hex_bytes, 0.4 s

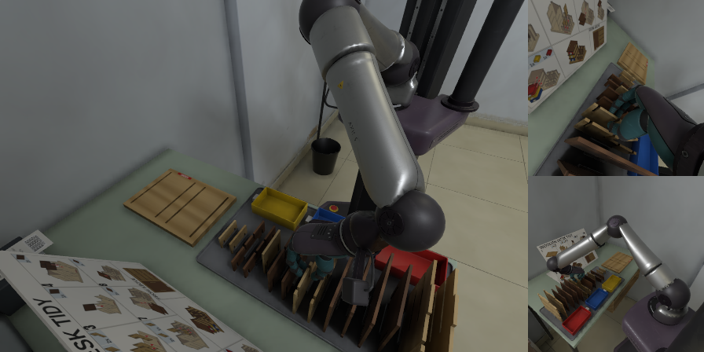R 62 468 254, 0 100 0, -85 0 53, 14, tips 15 33 124, 24 62 125, 6 61 126, -10 40 66, -21 39 60. Base. Camera 558, -3 66 75, 100 5 0

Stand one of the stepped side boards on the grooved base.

7F18137FF800800800DB6800800800800800800800800800800800800800800800800800800
